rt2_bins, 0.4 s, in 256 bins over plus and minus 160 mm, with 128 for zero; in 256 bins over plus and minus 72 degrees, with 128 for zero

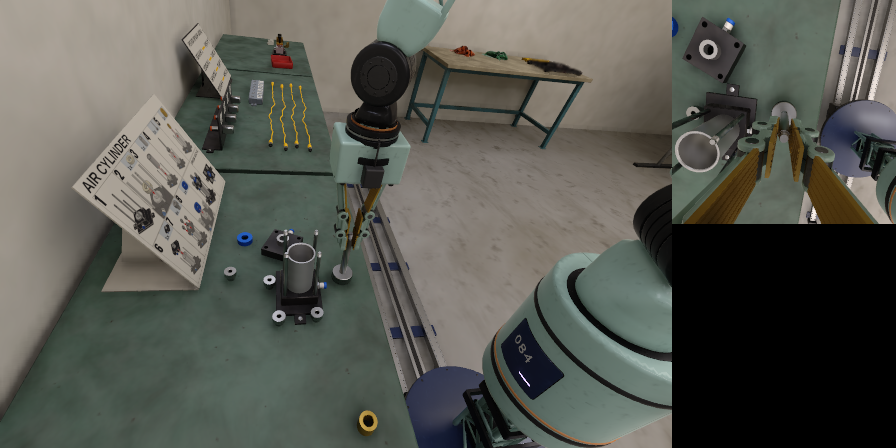R 502 -231 973, 0 0 -100, -100 0 0, 15. Camera 660 254 1433, -19 -74 -64, -98 14 12

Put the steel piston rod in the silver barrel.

0 128 128 131 128 128 128 255
